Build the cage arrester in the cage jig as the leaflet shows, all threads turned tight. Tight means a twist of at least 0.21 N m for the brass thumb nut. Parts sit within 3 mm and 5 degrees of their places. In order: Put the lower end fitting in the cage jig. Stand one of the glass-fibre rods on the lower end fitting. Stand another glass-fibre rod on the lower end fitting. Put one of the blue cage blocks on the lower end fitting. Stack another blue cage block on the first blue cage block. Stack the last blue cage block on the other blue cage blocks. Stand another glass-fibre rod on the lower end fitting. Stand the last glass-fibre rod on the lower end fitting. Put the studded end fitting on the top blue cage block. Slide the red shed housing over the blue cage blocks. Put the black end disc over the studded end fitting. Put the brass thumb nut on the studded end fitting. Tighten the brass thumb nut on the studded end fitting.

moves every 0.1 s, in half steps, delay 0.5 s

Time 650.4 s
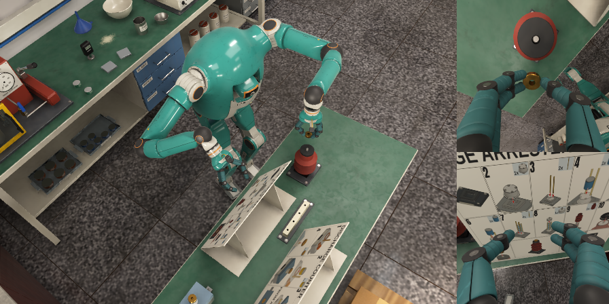C556 R481835442557564448433500426059t500461645i512538647m488537646e382832484 L551832495498600497401498511021t500520645i512482647m488481647e579789565

L500500500498500499500
hold
hold
hold
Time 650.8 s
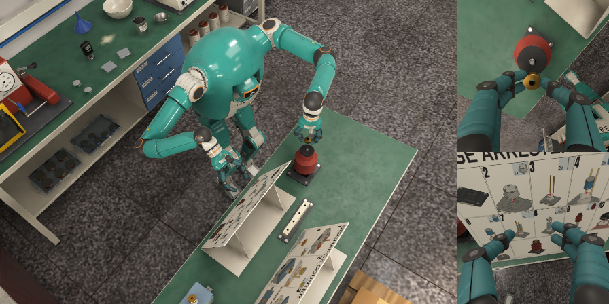C556 R481835442557564448433500426059t500461645i512538647m488537646e382832484 L549830486498600498401498512021t500520645i512482647m488481647e572788558

hold
L500500497
L499502494
L499502492
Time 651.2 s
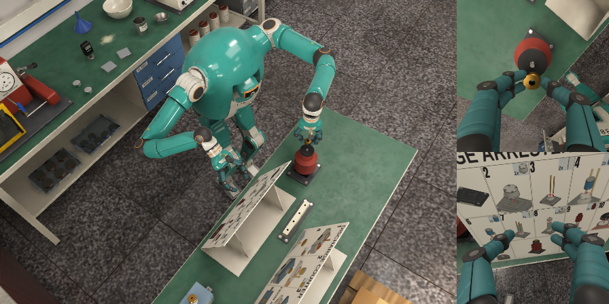C556 R482835442557564449433500426059t500461645i512538647m488537646e382832484 L549831486498600497401499512021t500520645i512482647m488481647e571788558

L500502490
L500502490502500501500
L500502490
L497502490
L497502490
L500502490
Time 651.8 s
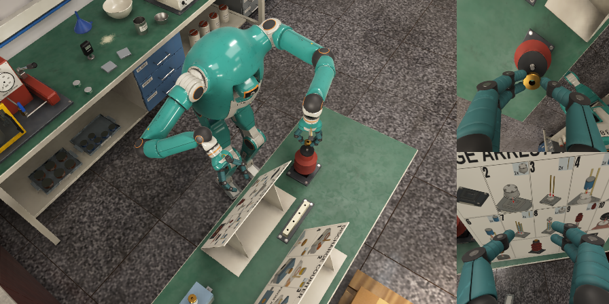C556 R482835442557564449433500426059t500461645i512538647m488537646e382832484 L549831484498600497401499512021t500520645i512482647m488481647e570789557

L500504490501500498500
L500504493
L500506497
L500508500
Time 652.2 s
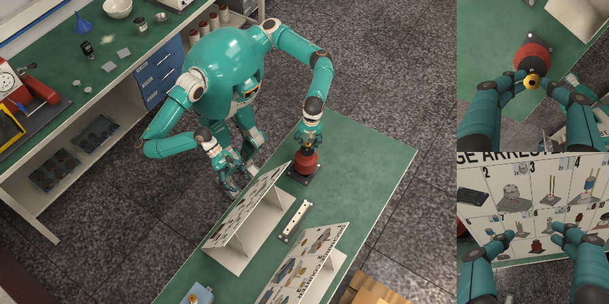C556 R482835442557564448433500426059t500461645i512538647m488537646e382832484 L549832482498600498401498512021t500520645i512482647m488481647e568789555

L500506500
L500504500
hold
L500504500
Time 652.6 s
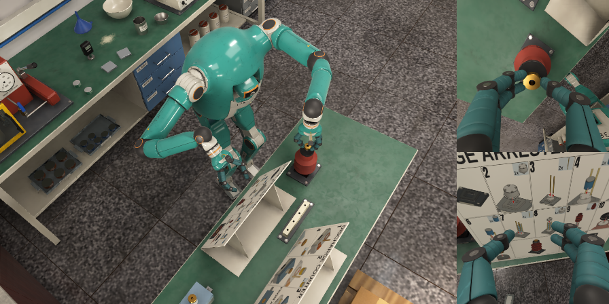C556 R481835442557564448433500426059t500461645i512538647m488537646e382832484 L549833480498600498401499512021t500520645i512482647m488481647e565789553

L500504500
L500504500
L500504500
hold
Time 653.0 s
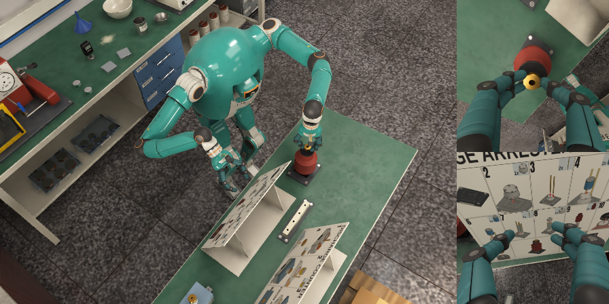C556 R482835442557564448433500426059t500461645i512538647m488537646e382832484 L549834480498600498401499512021t500520645i512482647m488481647e566790553

L500504500
L500500500
hold
hold
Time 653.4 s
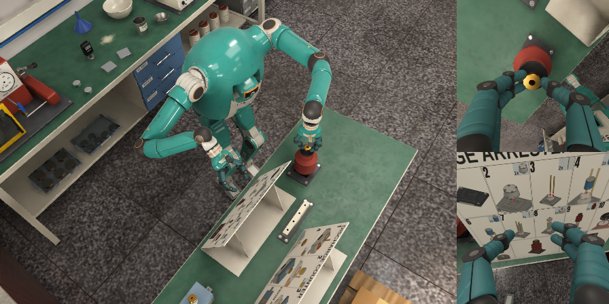C556 R482835442557564448433500426059t500461645i512538647m488537646e382832484 L549835480498600498401499512021t500520646i512482647m488481647e566790553

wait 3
L501500498500542503500
L500500500500586503500
L500500500499602502500
L500500500499602502500
L500500500500602500500e500496500
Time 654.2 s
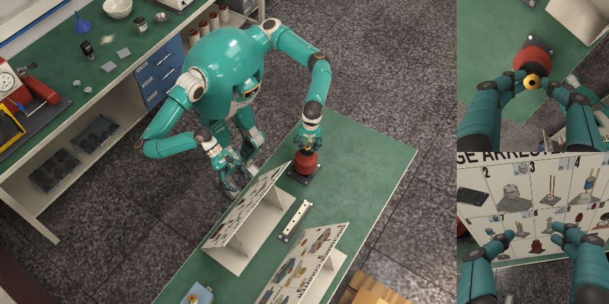C556 R481835442557564449433500426059t500461645i512538647m488537646e382832484 L549835480498600498401499512021t500520646i512482647m488481647e566790553

L500500500500604500500
L500500500500604503500
L500502500500604503500
L500502500500604500500
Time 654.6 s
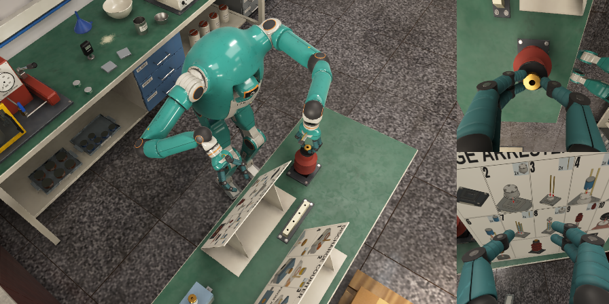C556 R481835442557564448433500426059t500461645i512538647m488537646e382832484 L549835480498600498425500566021t500520646i512482647m488481647e566791553

L500500500500602500500e498496499
L501500498500604503500
L501500498500602503500
L500502500499602502500
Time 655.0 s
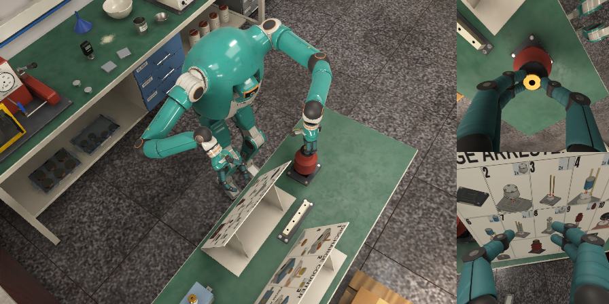C556 R481835442557564449433500426059t500461645i512538647m488537646e382832484 L549835480498600498483502599021t500520646i512482647m488481647e566791553

L500502500499602502500
L501500498500604500500e498496499
L500500497500604500500
L500500497499602502500
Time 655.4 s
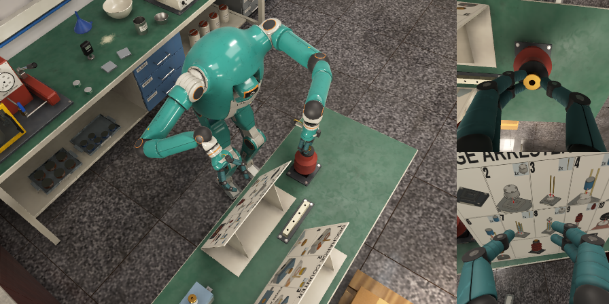C556 R481835442557564448433500426059t500461645i512538647m488537646e382832484 L549835480498600498565503576021t500520646i512482647m488481647e566791553

L498502499500602503500
L500502500502604501500e497496500
L498500499500606500500
L498500499499604502500
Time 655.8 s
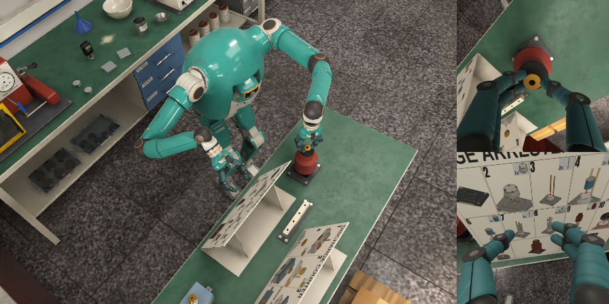C556 R482835442557564449433500426059t500461645i512538647m488537646e382832484 L549835480498600498600502509021t500520646i512482647m488481647e566792553

L498502499499604502500
L500500500499604502500
L498500499502596501500
L498500499500560500500
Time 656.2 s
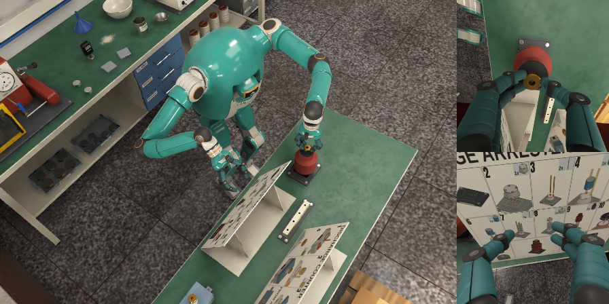C556 R482834442557564448433500426059t500461645i512538647m488537646e382832484 L549835480498600499578501437021t500520646i512482647m488481647e566792553

L500500500500522500500
hold
hold
Lt500493498i500504499m500506498
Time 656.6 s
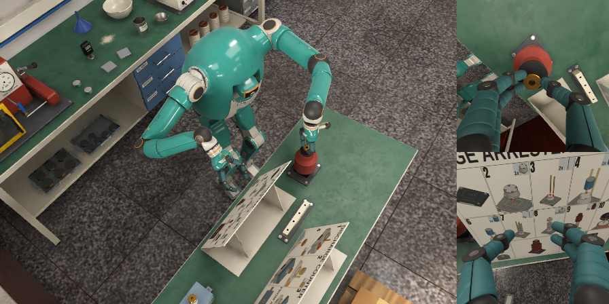C556 R482835442557564448433500426059t500461645i512538647m488537646e382832484 L549835480498600498512498401021t500520646i512482647m488481647e566792553

Lt500498499i500502499m500502499
Lt500501500i500499500m500499500
Lt500502500i500498500m500498500
Lt500503500i500497500m500497500
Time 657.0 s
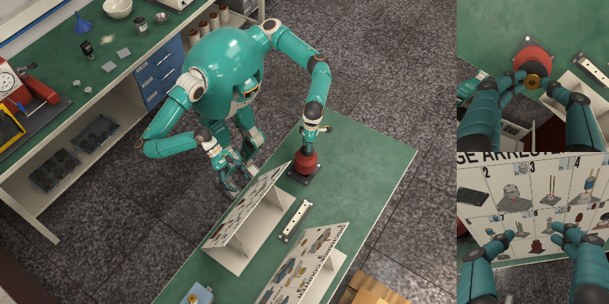C556 R482835442557564448433500426059t500461645i512538647m488537646e382832484 L549835480498600498494498400021t500520646i512482647m488481647e565793553

Lt500504500i500496500m500496500
Lt500505500i500494500m500495500
Lt500503500
Li500497500
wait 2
L500502500
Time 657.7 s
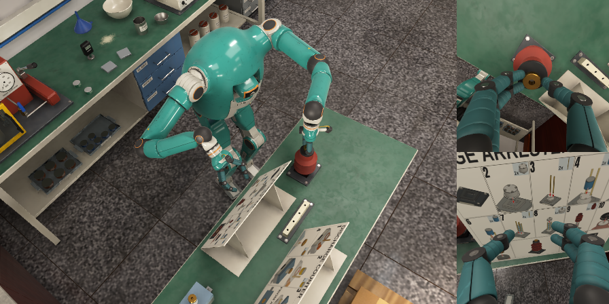C556 R481835442557564448433500426059t500461645i512538647m488537646e382832484 L549835480498600498495498400028t500523646i512479647m488478647e565793553

L500502500500492500500e502494504
L502502501500454500500e503494502
L500498500498414499500
L500500500500396497500
L500500500501390498500
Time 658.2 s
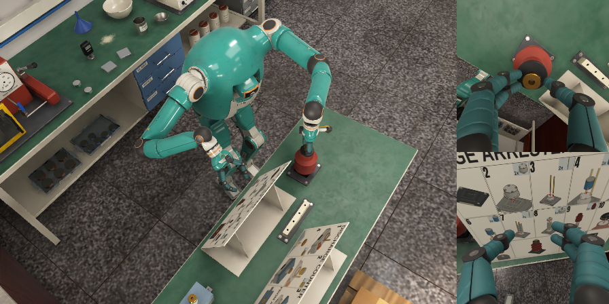C556 R481835442557564448433500426059t500461645i512538647m488537646e382832484 L549835480498600498495498400035t500526646i512474647m488474647e565793553

L500500500500390500500e498496499
L500500500500390500500
L500498500500388497500
L500504500501390498500
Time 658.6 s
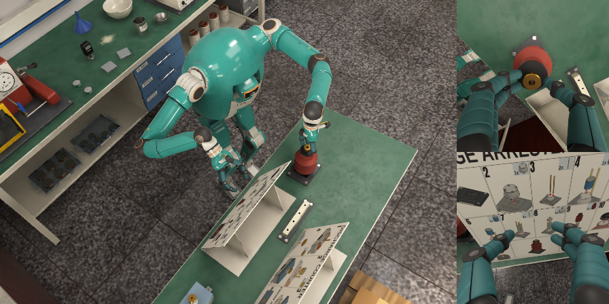C556 R481835442557564449433500426059t500461645i512538647m488537646e382832484 L549835480498600498527499404035t500526646i512474647m488474647e566792553

L498500499500392500500e500496500
L500500500500392500500
L500498500500390497500
L500500500501388498500
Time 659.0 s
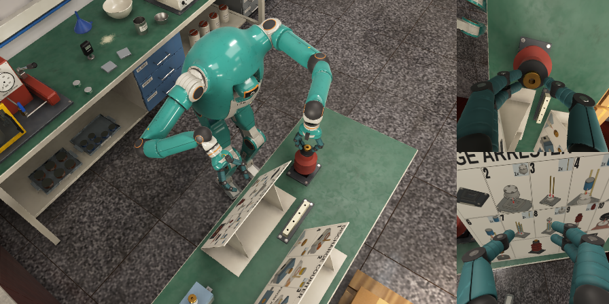C556 R481834442557564448433500426059t500461645i512538647m488537646e382832484 L549835480498600498593501464035t500526646i512474647m488474647e566792553

L500500500501390498500e498496499
L500500500501390498500
L500500500500392497500
L500500500498392499500
